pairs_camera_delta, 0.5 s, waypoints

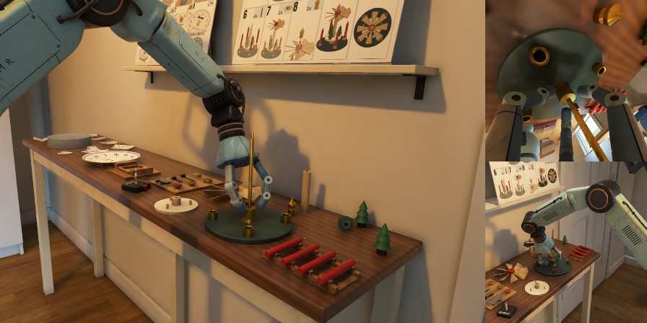R 11 93 774, 22 96 -19, 49 -27 -83, 39, tips 0 -27 146, 24 14 146, -24 14 147. Base. Camera 305, 4 -97 -22

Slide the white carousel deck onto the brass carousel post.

position x=-58 y=-46 z=+28 rotation rx=+2.2 ry=-13.0 rz=+1.1 grip=+1 thumb thumb_x=+0 thumb_y=+0 thumb_z=+0 index index_x=+0 index_y=+0 index_z=+0 middle middle_x=+0 middle_y=+0 middle_z=+0 | base forward=+0 left=+0 turn_left=+0.0
